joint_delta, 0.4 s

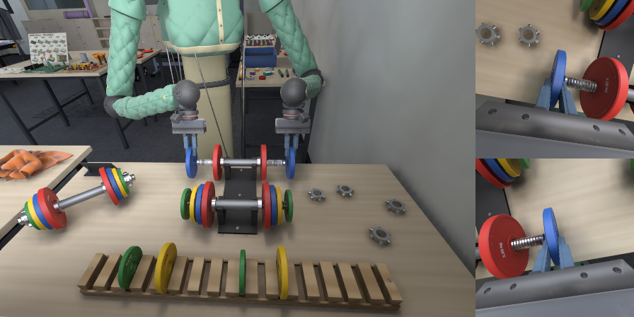R joints -1 26 -32 127 4 -100 57, 527 -163 910, 33 -11 -94, -32 -95 0, 15. L joints 11 31 -32 117 26 -87 22, 642 176 911, 32 -11 -94, -32 -95 0, 15. Torso joints 911. Base. Camera 1212 -159 1365, -78 19 -59, 26 96 -3

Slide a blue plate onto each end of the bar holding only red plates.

R513489484495490492507485 L500490491507488494508485 T501
